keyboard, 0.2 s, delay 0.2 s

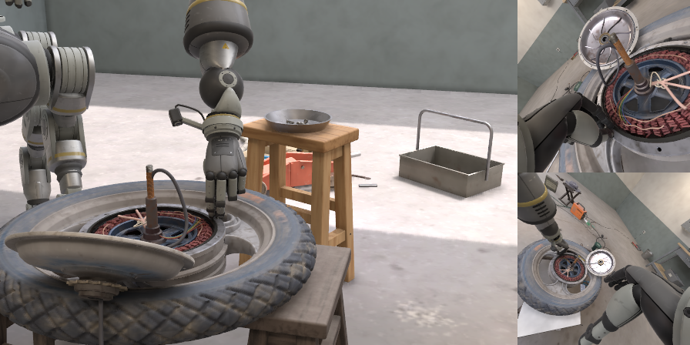R -390 67 1109, 0 100 0, 49 0 -87, 81, tips 13 -10 103, 18 89 104, 3 90 105, -11 90 102, -24 88 86. L -67 383 976, 0 100 0, -8 0 100, 0, tips 13 -33 104, 20 -44 105, 6 -46 105, -8 -34 51, -18 -33 47. Camera 713, 0 31 95, 100 0 0

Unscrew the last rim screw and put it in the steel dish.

L> w1 q21 thumb 0 -1 0 ring 0 0 -1 little 0 -1 -1
